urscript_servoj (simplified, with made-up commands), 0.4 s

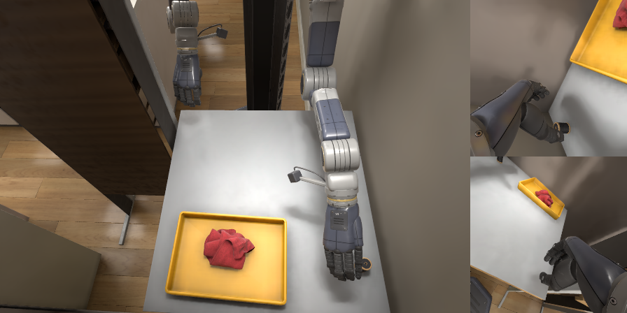R joints -74 -13 40 132 -3 -86 19, 338 -75 116, 0 0 -100, 95 30 0, 24, tips 15 27 124, 21 66 125, 4 66 126, -13 67 121, -28 68 109. L joints 21 36 -1 68 -7 -53 -23, 640 442 100, 12 43 -89, -99 -3 -14, 86, tips 15 4 124, 21 -97 125, 4 -97 125, -13 -98 121, -28 -98 106. Torso joints 619. Base. Camera 845 306 794, -44 -24 -86, -38 92 -6
right: servoj([-1.2919, -0.2235, 0.6991, 2.2957, -0.0595, -1.5055, 0.3272])
right: rq_move(191)
right: set_thumb([0.015, 0.027, 0.124])
right: set_index([0.021, 0.066, 0.125])
right: set_middle([0.004, 0.066, 0.126])
right: set_ring([-0.013, 0.067, 0.121])
right: set_little([-0.028, 0.068, 0.109])
left: servoj([0.3580, 0.6295, -0.0179, 1.1841, -0.1282, -0.9294, -0.4062])
left: rq_move(27)
left: set_thumb([0.015, 0.004, 0.124])
left: set_index([0.021, -0.097, 0.125])
left: set_middle([0.004, -0.097, 0.125])
left: set_ring([-0.013, -0.098, 0.121])
left: set_little([-0.028, -0.098, 0.106])
set_torso([0.619])
set_base([0.000, 0.000, 0.0000])

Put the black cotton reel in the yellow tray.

right: rq_move(190)
right: set_middle([0.004, 0.067, 0.126])
left: servoj([0.4836, 0.6382, 0.0033, 1.1082, -0.0056, -0.8484, -0.5892])
left: rq_move(25)
left: set_middle([0.004, -0.097, 0.126])
left: set_ring([-0.012, -0.098, 0.121])
left: set_little([-0.027, -0.098, 0.106])
set_base([0.000, 0.000, -0.0001])
